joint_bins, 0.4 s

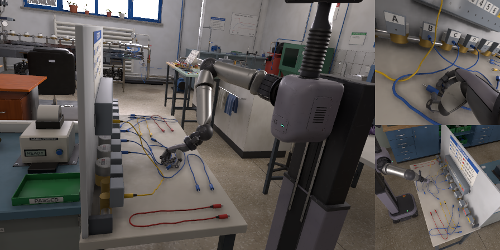R joints 109 48 22 124 2 55 -4, 459 -168 852, 33 42 -85, 79 -61 0, 8, tips 14 25 90, 15 54 91, 6 37 62, -8 33 56. Torso joints 818. Base. Camera 685 727 1352, -29 -90 -32, -96 27 10

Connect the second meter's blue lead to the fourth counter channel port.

127 128 128 127 128 128 129 18 128 126 128 128 124 128 128 128 128 128 128 128 128 128 128 128
